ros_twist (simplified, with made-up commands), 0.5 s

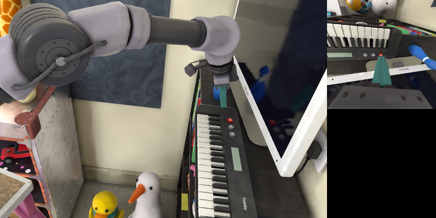R 729 581 117, 21 26 -94, -30 93 20, 0. Camera 765 -139 620, -23 75 -62, 93 35 8

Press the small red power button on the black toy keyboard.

twist: {linear: {x: 0.060, y: 0.037, z: -0.037}, angular: {x: 0.00, y: -0.01, z: 0.00}}
gripper: {position: 0.000}
